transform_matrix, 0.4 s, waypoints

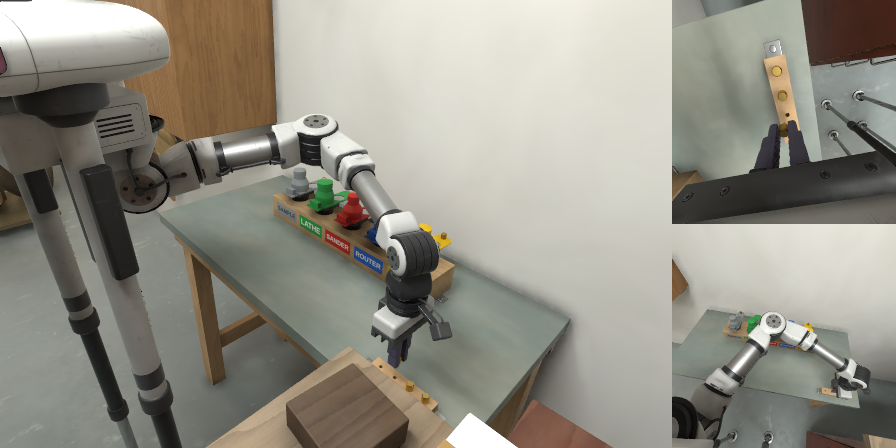R 414 -503 66, 0 0 -100, -99 11 0, 12. Base. Camera -78 -742 640, 68 54 -49, 64 -77 3
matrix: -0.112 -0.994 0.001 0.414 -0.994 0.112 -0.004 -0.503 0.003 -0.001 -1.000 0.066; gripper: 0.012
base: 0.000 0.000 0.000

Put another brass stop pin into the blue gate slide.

matrix: -0.112 -0.994 -0.001 0.522 -0.994 0.112 -0.002 -0.442 0.002 0.000 -1.000 0.163; gripper: 0.000
